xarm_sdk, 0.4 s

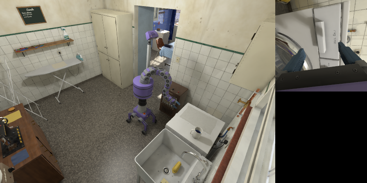R 601 160 781, 95 -3 -31, 31 6 95, 94. Base. Camera 1039 -1359 2241, -50 59 -63, 76 65 1
arm.set_servo_cartesian([601.2, 159.6, 780.5, 108.2, 3.7, 89.2])
arm.set_gripper_position(850)
base.move(0.0, 0.0, 0.0)

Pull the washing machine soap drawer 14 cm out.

arm.set_servo_cartesian([607.1, 179.0, 767.9, 105.4, 0.5, 84.5])
base.move(-0.1, -0.1, 0.0)
